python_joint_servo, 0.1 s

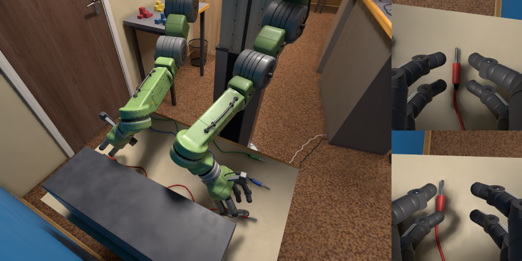R joints -13 29 12 48 103 118 -31, 596 -236 72, 2 -62 -78, -100 -5 2, 37, tips 18 -30 147, 18 24 147, -18 24 147, -18 -24 147. L joints -11 33 14 36 104 117 -21, 591 257 66, -8 63 -77, 99 12 0, 24, tips 18 20 147, 18 -20 147, -18 -20 147, -18 20 147. Torso joints 801. Base. Camera 877 272 662, -59 -34 -73, -48 88 -2
right.servo_j([-0.227, 0.498, 0.217, 0.830, 1.791, 2.054, -0.549])
right.gripper.move(0.037)
right.move_thumb(0.018, -0.030, 0.147)
right.move_index(0.018, 0.024, 0.147)
right.move_middle(-0.018, 0.024, 0.147)
right.move_ring(-0.018, -0.024, 0.147)
left.servo_j([-0.184, 0.575, 0.246, 0.623, 1.806, 2.043, -0.367])
left.gripper.move(0.024)
left.move_thumb(0.018, 0.020, 0.147)
left.move_index(0.018, -0.020, 0.147)
left.move_middle(-0.018, -0.020, 0.147)
left.move_ring(-0.018, 0.020, 0.147)
torso.move(0.801)
base.move(0.000, 0.000, 0.000)

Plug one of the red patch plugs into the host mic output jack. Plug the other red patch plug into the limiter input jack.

right.servo_j([-0.230, 0.542, 0.183, 0.792, 1.808, 2.011, -0.508])
right.gripper.move(0.024)
right.move_thumb(0.018, -0.025, 0.146)
right.move_index(0.018, 0.015, 0.145)
right.move_middle(-0.018, 0.015, 0.145)
right.move_ring(-0.018, -0.015, 0.145)
left.servo_j([-0.184, 0.577, 0.244, 0.621, 1.807, 2.043, -0.367])
left.move_thumb(0.018, 0.021, 0.147)
